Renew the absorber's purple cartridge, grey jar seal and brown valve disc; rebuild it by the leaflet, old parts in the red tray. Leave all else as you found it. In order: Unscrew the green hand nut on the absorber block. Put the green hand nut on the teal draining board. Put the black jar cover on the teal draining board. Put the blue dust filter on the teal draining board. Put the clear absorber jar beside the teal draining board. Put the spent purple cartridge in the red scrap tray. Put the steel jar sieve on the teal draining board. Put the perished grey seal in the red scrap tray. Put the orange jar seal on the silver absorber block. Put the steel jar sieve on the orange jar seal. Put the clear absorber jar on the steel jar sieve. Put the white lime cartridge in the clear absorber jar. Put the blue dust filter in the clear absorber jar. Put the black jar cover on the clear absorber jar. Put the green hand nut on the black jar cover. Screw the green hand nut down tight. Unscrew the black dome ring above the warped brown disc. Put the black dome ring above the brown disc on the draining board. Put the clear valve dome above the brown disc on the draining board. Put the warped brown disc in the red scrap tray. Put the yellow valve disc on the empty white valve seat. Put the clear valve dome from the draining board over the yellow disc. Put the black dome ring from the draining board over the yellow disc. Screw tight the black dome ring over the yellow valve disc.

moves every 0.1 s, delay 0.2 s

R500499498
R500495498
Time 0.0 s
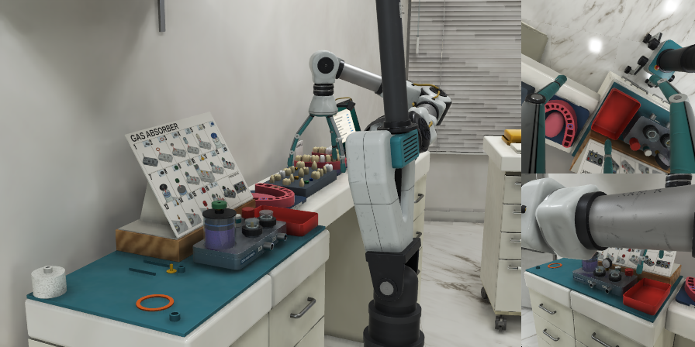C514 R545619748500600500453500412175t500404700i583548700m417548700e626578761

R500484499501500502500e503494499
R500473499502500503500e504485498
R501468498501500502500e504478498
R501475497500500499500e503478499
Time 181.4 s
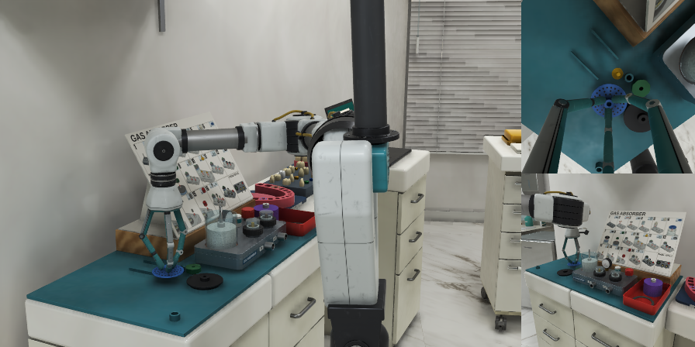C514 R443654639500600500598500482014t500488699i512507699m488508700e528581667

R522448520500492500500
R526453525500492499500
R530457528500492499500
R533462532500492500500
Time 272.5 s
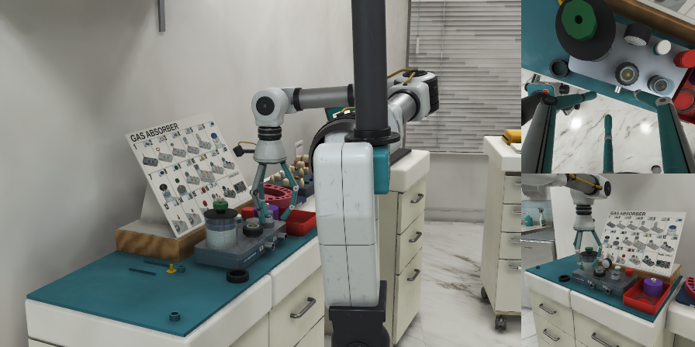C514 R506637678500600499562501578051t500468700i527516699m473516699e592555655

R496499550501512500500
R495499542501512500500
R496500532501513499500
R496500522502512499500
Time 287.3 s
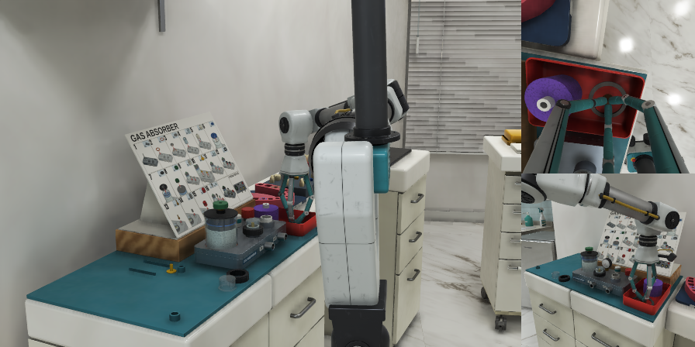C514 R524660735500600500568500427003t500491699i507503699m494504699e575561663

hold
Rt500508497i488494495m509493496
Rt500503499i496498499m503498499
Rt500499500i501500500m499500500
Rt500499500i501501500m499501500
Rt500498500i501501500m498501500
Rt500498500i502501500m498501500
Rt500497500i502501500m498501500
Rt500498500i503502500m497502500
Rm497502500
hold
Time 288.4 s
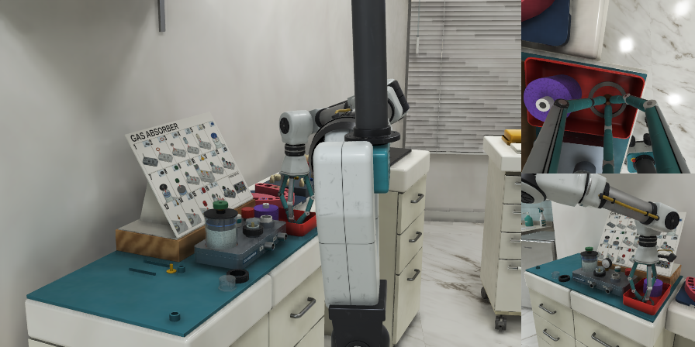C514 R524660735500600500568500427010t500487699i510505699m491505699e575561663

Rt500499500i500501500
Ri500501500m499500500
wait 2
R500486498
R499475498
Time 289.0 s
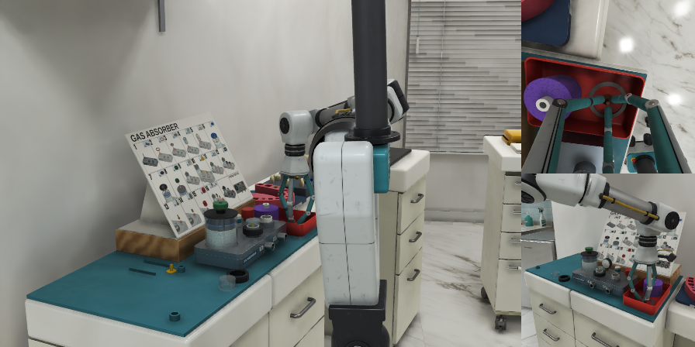C514 R524660735500600500568500427016t500486699i512507700m488507699e575561663

R491469493500496500500
R482470487500492500500t500497500i503502500m497502500
R470470481500489500500
R462468477500489500500i502501500
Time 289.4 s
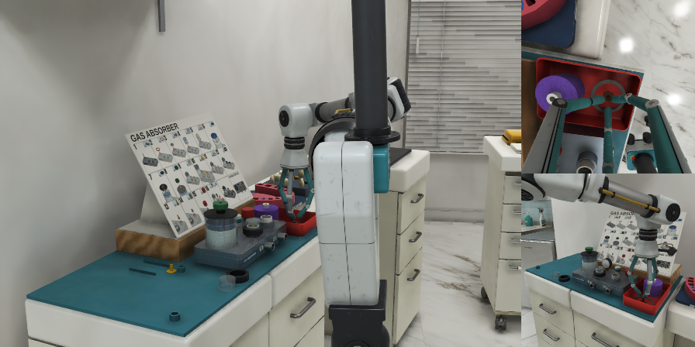C514 R523653734500600500569500428016t500486699i512507700m488507699e576560663

R457467472500489500500e488507505
R455468470500489500500
R454469468500488500500
R456470466499489500500
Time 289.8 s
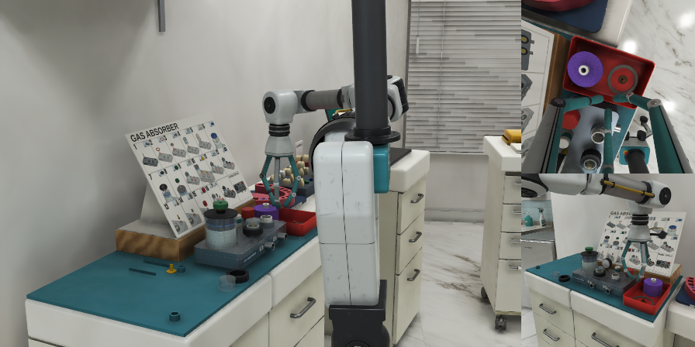C514 R511643727500600500578500438022t500483699i515509700m485509699e575559663

R456471464499489500500
R456472463500489500500
R457474461500488500500
R457476460500488500500
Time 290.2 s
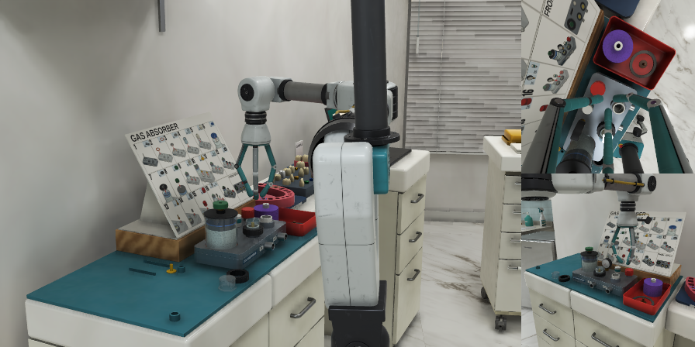C514 R494632715500600500586500449022t500483699i515509700m485509699e570561665

R458479458500489500500
R459482456500489500500
R460486454499489500500
R461490452499489500500
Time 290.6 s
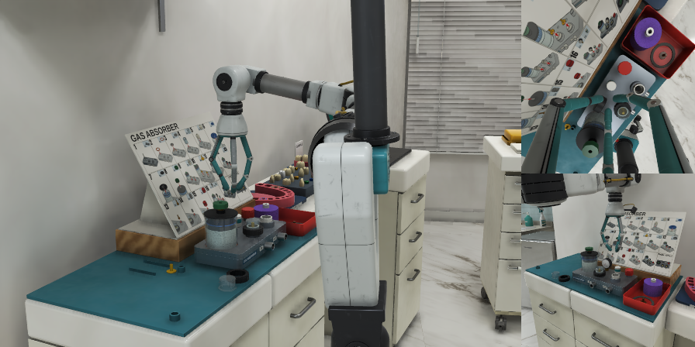C514 R479624701500600500593500463022t500483699i515509700m485509699e561565667

R462496451500489500500
R463501450500488500500
R465509450500488500500e470511501
R467517451500489500500e472510500
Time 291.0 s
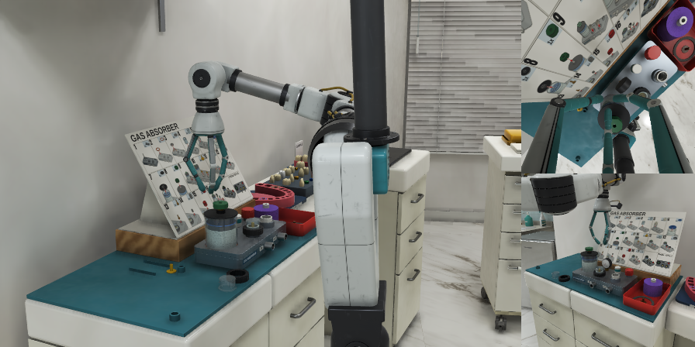C514 R464620684500600500597500476022t500483699i515509700m485509699e550570669

R470527454500489500500
R474534457499489500500
R478541464499489500500
R482543471499489501500
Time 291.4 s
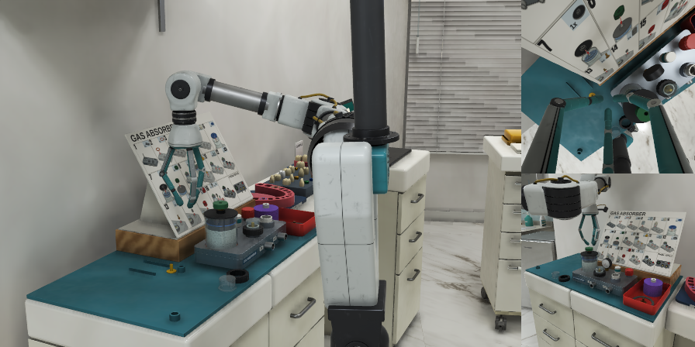C514 R452626666500600501599500490022t500483699i515509700m485509699e539574669

R487542479500489501500
R491538486500488501500
R493530492500488501500
R496523496500489500500
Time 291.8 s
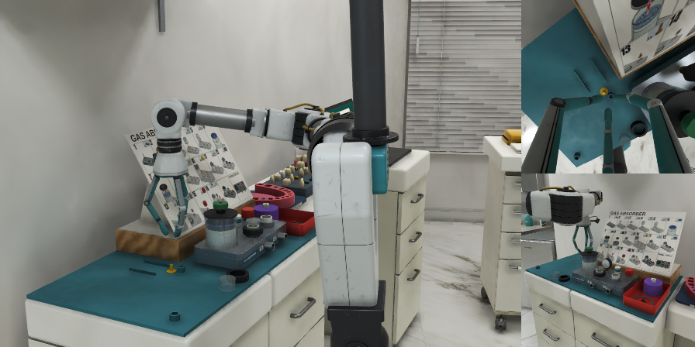C514 R445642655500600500600500504022t500483699i515509700m485509699e532579668

R498512498500493500500
hold
hold
hold
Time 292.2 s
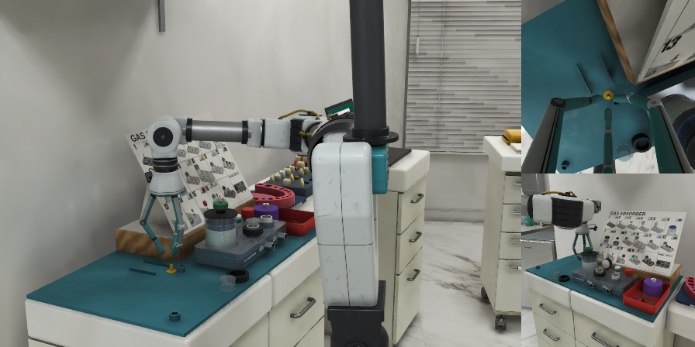C514 R443651654500600500599500517022t500483699i515509700m485509699e531582667

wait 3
R503505498
R504512497
R504518497
R502518498t500502500i497499500m502499500
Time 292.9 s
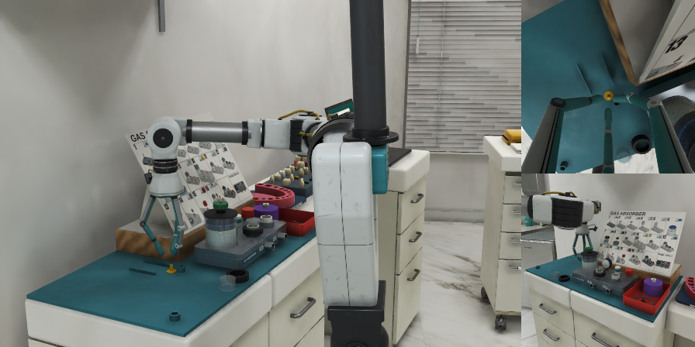C514 R443652654500600500598500518022t500483699i515509700m485509699e531582667

R501516498t500504500i496497500m504498500
R501511498i496497500m504498500
R501506498t500504500i496497500m504498500
R501502499t500504500i495498500m504498500
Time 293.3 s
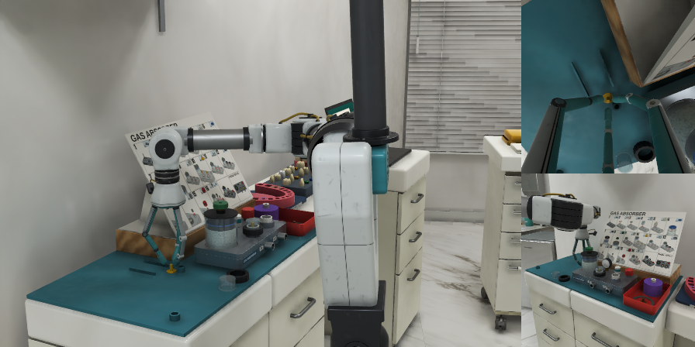C514 R443659653500600500598500518018t500485699i513507700m486508699e531583667

Ri495498500m504498500
Rt500504500i495498500m504497500
Rt500504500i499499500m504497500
Rt500501500i497498499m502498499
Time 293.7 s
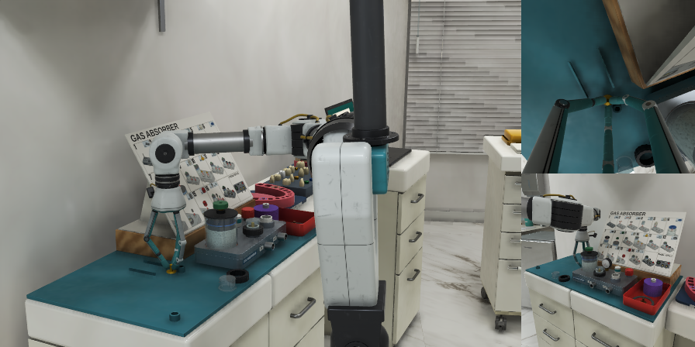C514 R444661653500600500598500518007t500490699i507505700m491506699e532584667

Rt500505498i492495496m507496497
Rt500506497i489493495m510494495
Rt500507497i490494496m509495496
hold
R501497499
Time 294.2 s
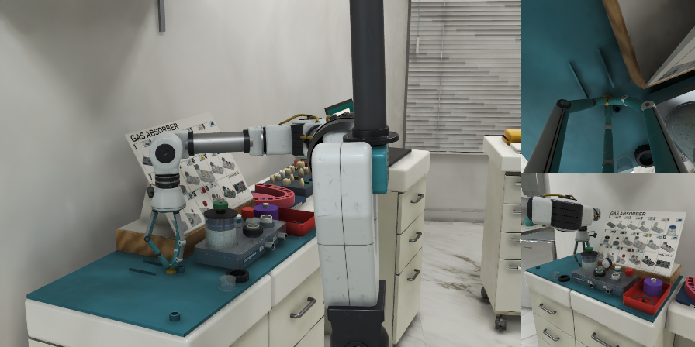C514 R444661653500600500598500518004t500491699i506503699m493505699e532584667

R501493499m509494496
R501486498i490494496
R506474497
R512462496500502500500t500508498m510494496
